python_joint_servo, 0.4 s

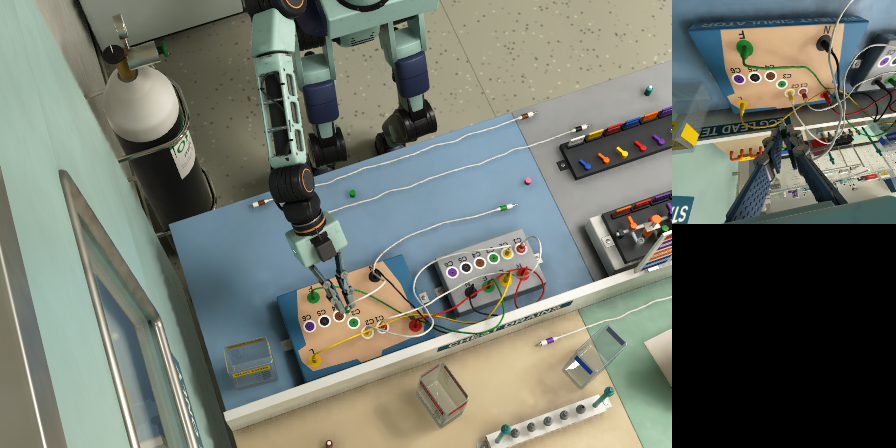R joints 54 57 44 69 -13 33 -40, 738 -279 1029, 63 14 -76, -22 97 -1, 10. Torso joints 401. Base. Camera 1317 -436 2838, -38 10 -92, 31 95 -2
arm.servo_j([0.943, 1.000, 0.772, 1.211, -0.231, 0.568, -0.699])
arm.gripper.move(0.010)
torso.move(0.401)
base.move(0.000, 0.000, 0.000)

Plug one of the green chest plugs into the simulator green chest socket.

arm.servo_j([0.950, 1.056, 0.743, 1.317, -0.246, 0.425, -0.719])
arm.gripper.move(0.006)
